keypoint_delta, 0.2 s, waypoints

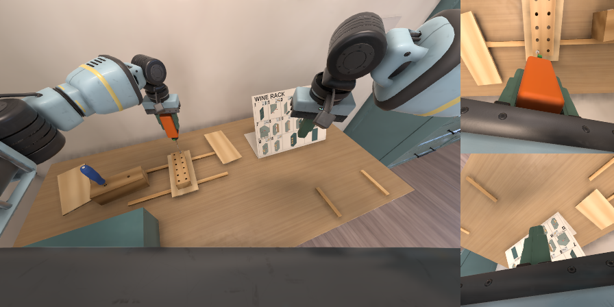R 196 282 311, 3 99 17, -99 0 17, 0. L -236 393 474, 0 100 1, -100 0 -9, 42. Base. Head 0 50. Camera 618, 0 77 64, 100 0 0

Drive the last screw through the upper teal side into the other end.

R499500501 L499499500510500501490500499 B500500500
